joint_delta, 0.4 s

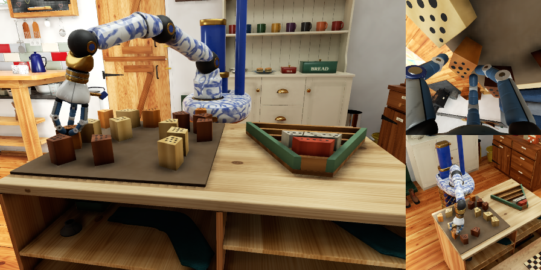R joints 23 62 -1 45 -15 63 -46, 663 -328 75, 8 -30 -95, 88 47 -7, 40, tips 0 -59 147, 11 6 146, -11 6 147. Torso joints 480. Base. Camera 1318 192 285, -94 -16 -30, -17 99 -2

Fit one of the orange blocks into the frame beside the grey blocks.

R502494499518499487501501t500500501i500500501m500500500 B500500500
